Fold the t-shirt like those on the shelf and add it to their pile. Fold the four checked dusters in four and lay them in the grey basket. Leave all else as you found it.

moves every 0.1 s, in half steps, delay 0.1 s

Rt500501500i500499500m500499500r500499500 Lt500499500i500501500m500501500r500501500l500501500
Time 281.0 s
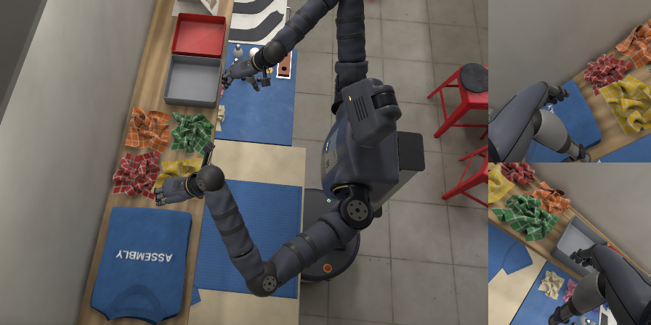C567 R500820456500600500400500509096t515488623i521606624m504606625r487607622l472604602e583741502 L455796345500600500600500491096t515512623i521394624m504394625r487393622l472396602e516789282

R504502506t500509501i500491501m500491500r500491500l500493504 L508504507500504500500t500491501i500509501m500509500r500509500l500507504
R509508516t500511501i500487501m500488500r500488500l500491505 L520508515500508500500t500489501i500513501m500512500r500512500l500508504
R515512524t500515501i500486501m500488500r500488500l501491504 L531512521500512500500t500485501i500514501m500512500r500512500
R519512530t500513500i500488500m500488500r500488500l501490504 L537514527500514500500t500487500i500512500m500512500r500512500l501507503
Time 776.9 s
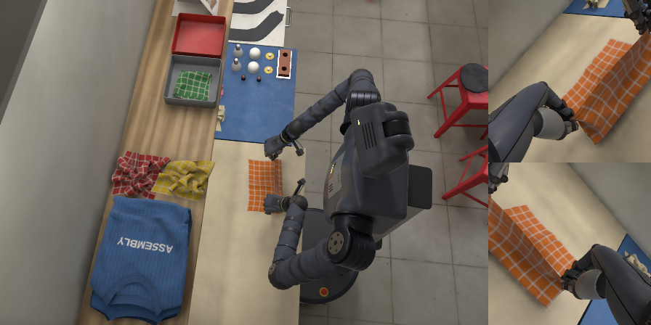C567 R537930435508600497404507473000t515543625i521552626m505548626r488547621l472549610e615834474 L536930378508600502593493464000t513463626i519450625m505453625r487453622l473451609e536853294

R466506501501500485500e447504507 L463506502498500487500
R466506501502500488500e453508501 L465506503498500487500
R470508502502500488500 L468506502498500489500
R472510503502500488500 L472510503498500489500
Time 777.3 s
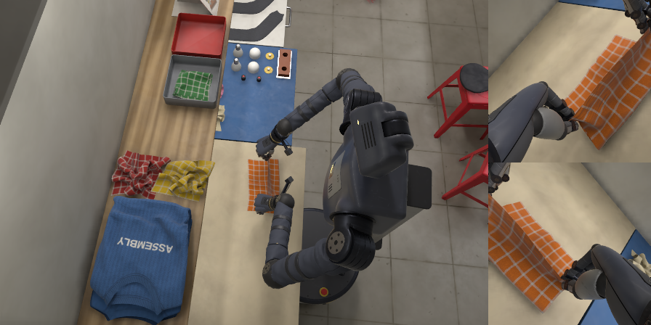C567 R530931436518598498405517474000t515543625i521552626m505548626r488547621l472549610e604835475 L529932379518598500592483464000t513463626i519450625m505453625r487453622l473451609e531851294

R472512503502500488500 L470512502498500489500
R472516501502500488500 L470514500496500488500
R472518501502500488500 L470516500496500488500e482488517
R474520502502500488500 L472518501498500489500e483488518
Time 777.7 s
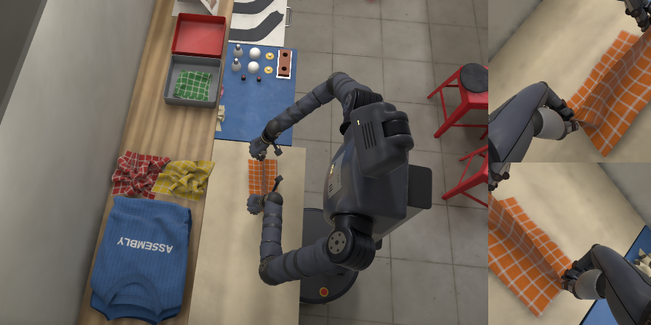C567 R524934436527596499407526474000t515543625i521552626m505548626r488547621l472549610e595838473 L522935379527596497590474464000t513463626i519450625m505453625r487453622l473451609e528849297

R476518502503500491500 L474518502497500490500
R480514502503500492500 L480514502498498493500
R485510501502500494500 L485510501500498494500
hold
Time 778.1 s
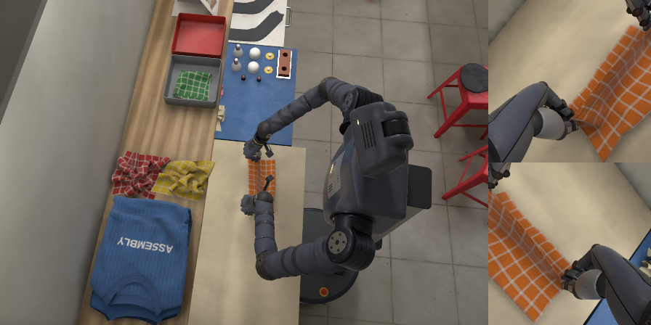C567 R520938437534594501409533474000t515543625i521552626m505548626r488547621l472549610e587841469 L518938380534594496588467466000t513463626i519450625m505452625r487453622l473451609e525847301

R498502499
R500500500500500500500
hold
hold
R497506501501500498500 L496506499498500499500
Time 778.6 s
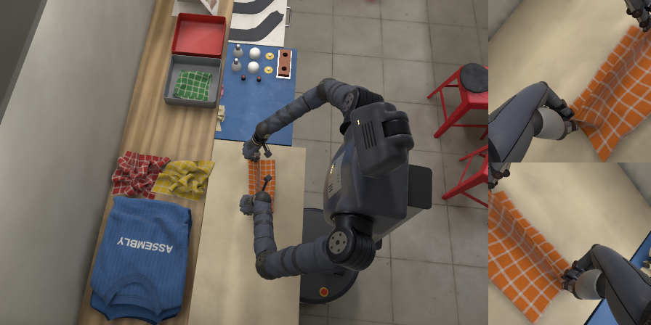C567 R519939437535594501410534475000t515543625i521552626m505548626r488547621l472549610e586842468 L517938380535594496588466466000t513463626i519450625m505452625r487453622l473451609e525847301

R493514502 L494514500499500497500
R491518501501500496500 L490518503499500497500
R489518501 L490518503499500497500
R491516501501500498500 L493516502499500497500
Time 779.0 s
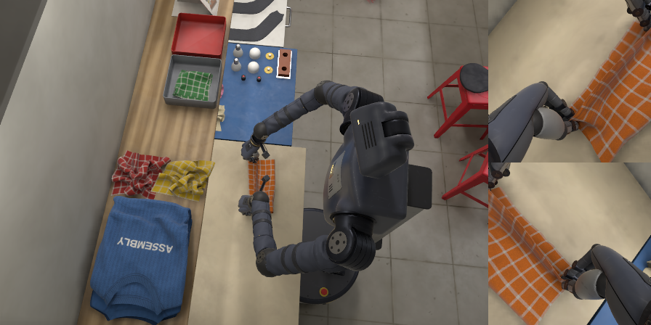C567 R518942437537593501410536475000t515543625i521552626m505548626r488547621l472549610e583843467 L515941380536593495587464466000t513463626i519450625m505452625r487453622l473451609e526847303

R494512500501500498500 L496512501499500497500
hold
L498500499
hold
L500500500
Rt503523490 Lt504474489m500505497
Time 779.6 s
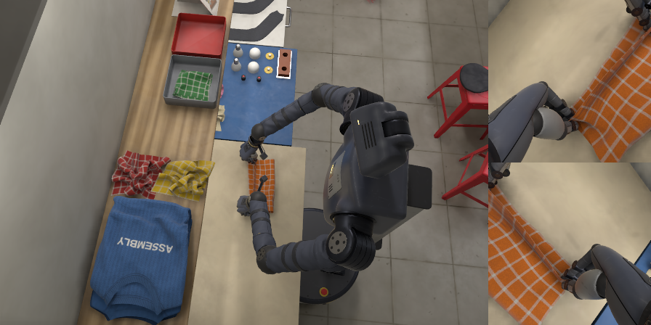C567 R517944437538592502411537475000t515543625i521552626m505548626r488547621l472549610e581844464 L514944380538593494587463466000t513463626i519450625m505452625r487453622l473451609e526847306

Rt502514494i499492497m499499497r499505501l499505500 Lt503482493i501507497m500499499r500495500l499496501
Rt501497498i500507500m499511500r499514501l499512501 Lt502498497i502493500m499489500r500489500l498487501
Rt500485500i499513500m499515500r500518501l498519501 Lt502509499i502485501m500485500r499481500l499482500
Rt500482500i499516500m500514500r501513500l500514500 Lt501512500i501482501m500485500r500486500l501484499
Rt500484501i499512499m500512499r500509499l501508499 Lt500513500i500485499m500488500r501491500
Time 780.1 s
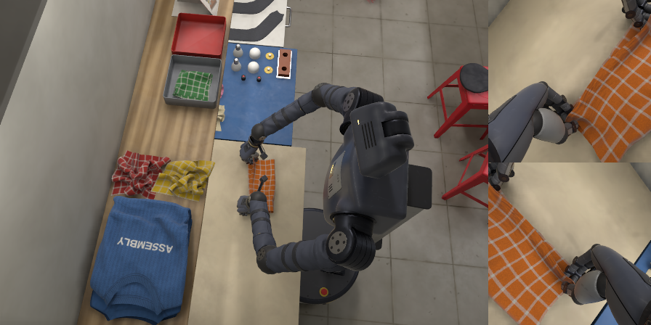C567 R517944437538592502411537475009t515536624i521560626m504560626r487561622l471563611e581844464 L515944380538593494587463466009t515465624i521442626m504441625r487440622l471437610e526848306

Rt500493500i500505499m500506499l502504499 Lt500506500i500494499m500494500r501495500
Ri500500499r500503500l501503499
Ll500499500
Rt500501500
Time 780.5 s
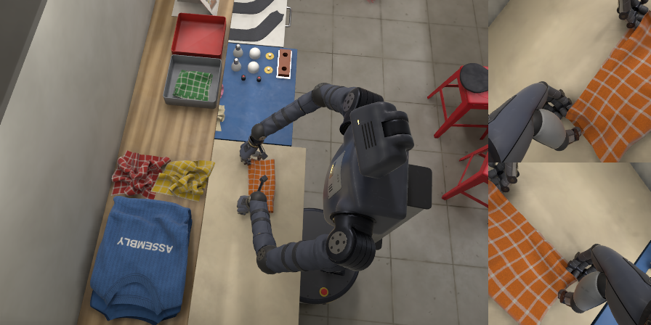C567 R517944437538592502411537475027t515526624i521568625m504568625r488568622l472570609e581844464 L515944380538593494586463466027t515474624i521432625m504433625r488432622l473431609e526848306

hold
R498500499 L498498499
R497498501 L496498499
R497498501 L496498501
R496498501 L496498501
R496496501
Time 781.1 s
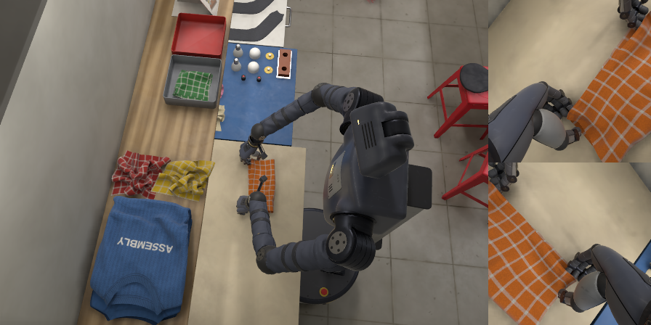C567 R516943437538592502411537475026t515527624i521568625m504568625r488568622l472570609e581844464 L514943380538593494587463466027t515474624i521432625m504433625r488432622l473430609e526847305

R496496501t500497500i500502500m500502500r500503500l500502500 L496496499t500502500i500498500m500497500r500497500l500497500
R495494502 L494494498
R495490502499500502500r500502500l500502500 L494490498l500498500
R494484504499500504500 L495486496501500503500
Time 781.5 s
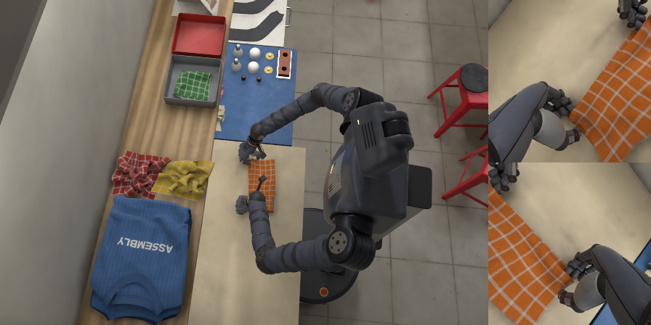C567 R515943438538592502411537475029t515525624i521569625m504569625r488570622l472571609e580844465 L513942380538593495587463466030t515475624i521431625m504431625r488430622l473428609e525847305

R496482505499500504500 L493482496502500505500
R496480505498500506500 L495480496502500505500
R497480503498500506500 L496478499502500505500e488492485
R499478502500500506500 L497478497502500507500
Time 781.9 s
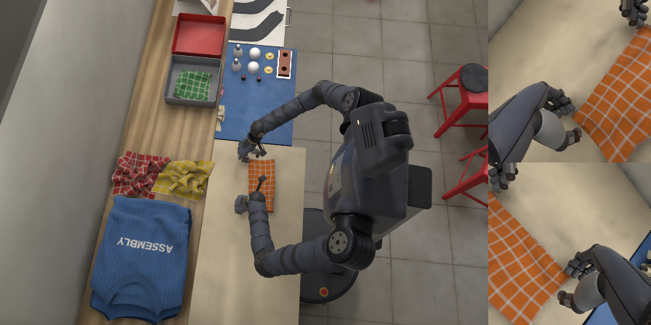C567 R514939439535594501409534475031t515524624i521570625m504570625r488570622l472572609e582842467 L512939380535594496588466466031t515476624i521430625m504430625r488429622l473428609e524846302

R500476500499498508500 L499476497501500509500
R500474500497496509500 L500474500501500509500
R502474501499496508500 L501474498501502509500
R502478501500496506500 L501478498502502507500
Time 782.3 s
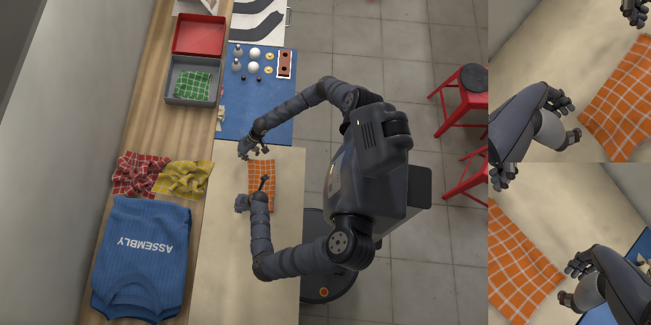C567 R513934439529596500408528473031t515524624i521570625m504570625r488570622l472572609e585840470 L511933379529596497589472465031t515476624i521430625m504430625r488429622l473428609e522845299

R500482500500496506500 L502484501501500504500
R500490500 L500490500
hold
hold
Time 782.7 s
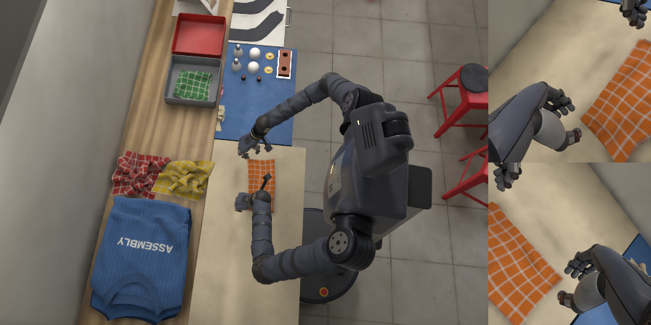C567 R514930439525597501408524471031t515524624i521570625m504570625r488570622l472572609e588838473 L511930379525597498590475465031t515476624i521430625m504430625r488429622l473428609e522844297

hold
B501500495
B505500482
R501500503 B510500464
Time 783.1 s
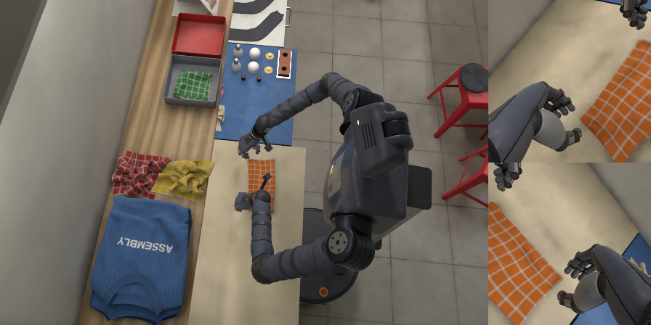C567 R514930440525597501407524472031t515524624i521570625m504570625r488570622l472572609e588838473 L511930380525597497590475464031t515476624i521430625m504430625r488429622l473428609e522844297

L499502504 B513499448
L498502506500502500500 B515499440
B516499441
B514499449
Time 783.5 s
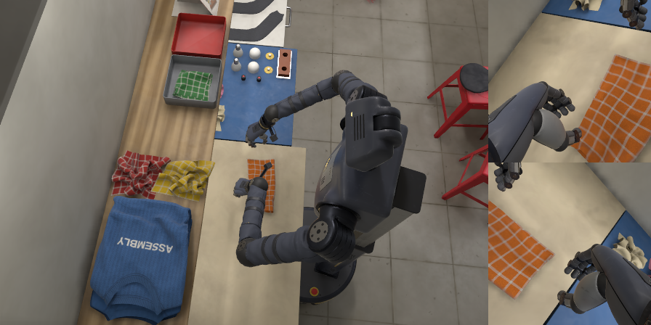C567 R523930455525597497404524487031t515524624i521570625m504570625r488570622l472572609e600838475 L510930397525597493583475449031t515476624i521430625m504430625r488429622l473428609e509844311

B510500462
B505500480
hold
R499498496 L502500494
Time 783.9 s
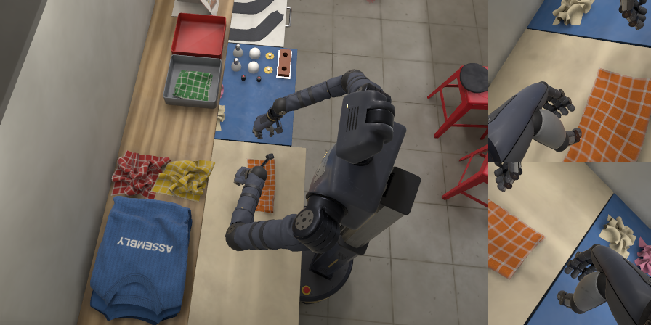C567 R530930463524597494403524496031t515524624i521570625m504570625r488570622l472572609e610838476 L511930406524597491577475441031t515476624i521430625m504430625r488429622l473428609e500844324

L501500496
L500500500500498500500
hold
hold
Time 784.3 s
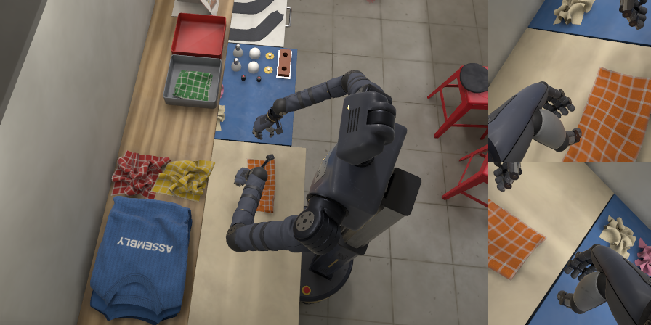C567 R529930463525597494403524496031t515524624i521570625m504570625r488570622l472572609e610838475 L511930405524597491578476442031t515476624i521430625m504430625r488429622l473428609e500845323

hold
hold
R503500492499506502500t500495500i500505500m500505500r500505500l500505500 L500500500502504501500t500506500i500494500m500495500r500495500l500494500
R503500486499512502500t500487500i500514500m500514500r500513500l500512500 L500500500502508501500t500514500i500486500m500486500r500487500l500486500
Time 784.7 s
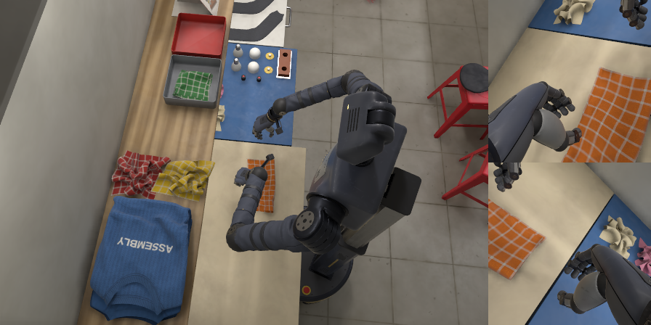C567 R529930462524597494403524497031t515524624i521570625m504570625r488571622l472572609e610838476 L511930406524597491578476442031t515476624i521430625m504430625r488429622l473427609e500845323

R504500482497514501500t500479500i500521500m500520500r500516501l500521499 L500500500504510501500t500522500i500478500m500480500r500484501l500483499
R507500479497516503500t500475500i500523500m500525500r500523500l500522496 L500500500504512501500t500525500i500476500m500477500r500477500l500482497
R507500479498518506500i500517500r500518499 L500500500504514501500m500483500r500483499l500488497
R508500477498518506500r500512499l500507497 L500498500506514500500r500488499
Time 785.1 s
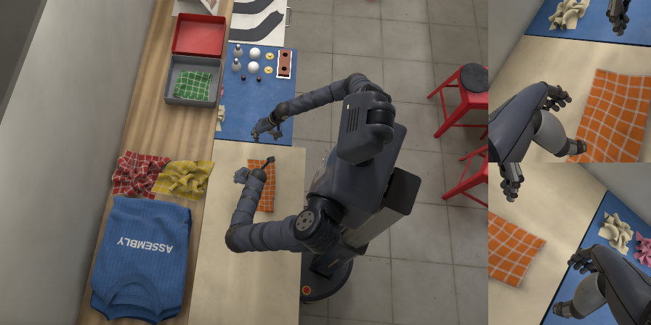C567 R530930458521597490403522508078t515500625i521593626m504594626r488592623l472595607e613840473 L511930406522597492573478435080t515500625i521405626m504407625r488408623l472407608e500844322

R507500475497520503500 L500498500506514500500l500496498
R507500473497522503500 L500500500506516500500
R508500471498522506500 L501500503506516500500
R508500471498522506500 L499500502506518500500
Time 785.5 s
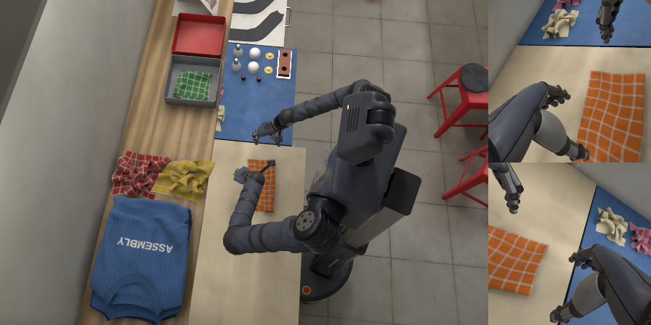C567 R532930452516598485404519522090t515494624i521599626m504599625r488600622l472600605e618843468 L511930406521598494564481426091t515506624i521401625m504401625r488400622l473403606e498843320

R508500469498524506500 L499500502506518500500
R508500469498524506500 L500500500506518500500
R509500467498524506500 L500500500506518500500
R508500469498526506500 L499500502506518500500
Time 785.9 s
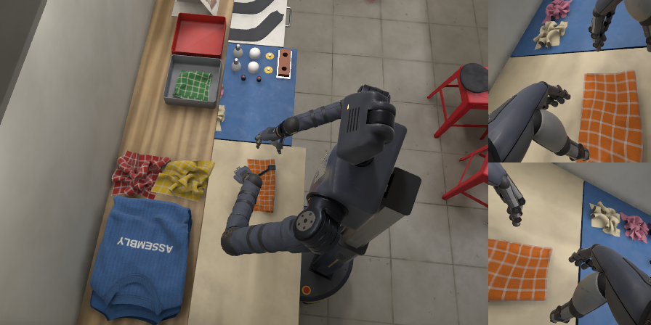C567 R533930446508598481409515539090t515494624i521599626m504599625r488600622l472600605e624848460 L511930406520598495553485417091t515506624i521401625m504401625r488400622l473403606e496841319

R507500467500526506500 L499500502507520498500
R507502467500526506500 L500500500507520498500e481480506
R507500467499526508500 L500500500507518498500
R507500468500524506500 L499500502505520498500
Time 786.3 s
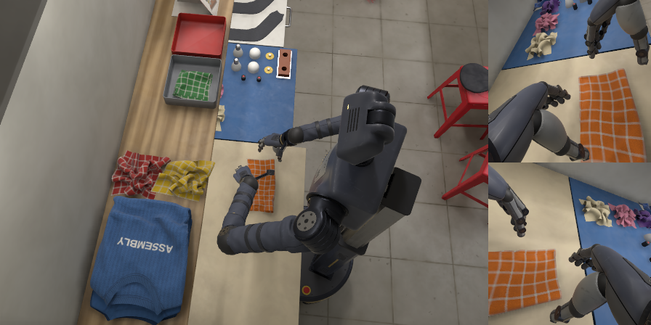C567 R534930438499598479418511557090t515494624i521599626m504599625r488600622l472600605e630853447 L511930407520598497540489409091t515506624i521401625m504401625r488400622l473403606e493838319

R507502467500526506500 L499500502505520498500
R506504464502528507500 L501502503508522496500
R507506460501530509500e512512415 L504506501508524496500
R508508458501530509500e508508414 L502508501508524496500
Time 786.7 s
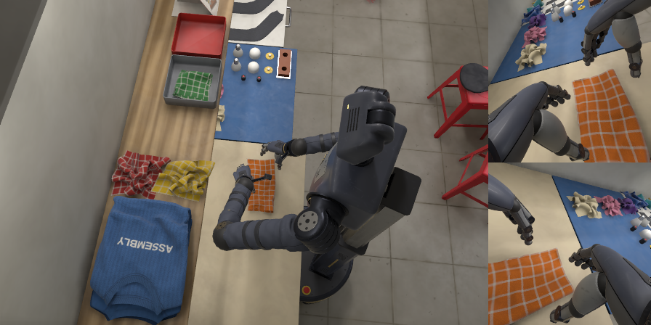C567 R535930431489598481431507572090t515494624i521599626m504599625r488600622l472600605e634856430 L511930407522598499524493403091t515506624i521401625m504401625r488400622l473403606e490834322

R508512458502530507500e502504418 L504510501508524496500
R506512458502532507500e496502431 L503512503508524496500
R505512460504530508500e493502445 L503512503506524496500
R505512461504528508500e490502456 L503512503506522496500
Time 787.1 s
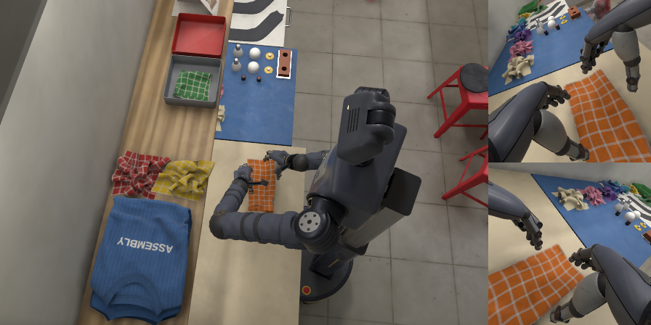C567 R536933422480597486450502587090t515494624i521599626m504599625r488600622l472600605e635857413 L512933408525597500506498400091t515506624i521401625m504401625r488400622l473403606e487828330

R502512465504526508500e485502470 L504510501506520496500
R500510468502522505500e483504482 L504510501504518495500
R498510474503520503500e482506485 L504510501503516497500
R497510478503518503500e481506483 L508510501503514497500
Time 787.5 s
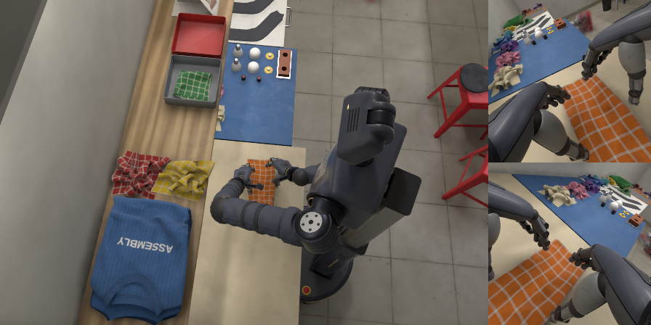C567 R537935414473596493467498594090t515494624i521599626m504599625r488600622l472600605e632858406 L513935408528596500491502400091t515506624i521401625m504401625r488400622l473403606e488824342

R495512477501516503500e480504485 L510510501503512497500e512510515
R494512479501514503500e477506486 L511512499501512496500e514512509
R493510483503512503500e478506490 L511510499501510496500
R493508483501510503500e479504493 L508508501503508499500
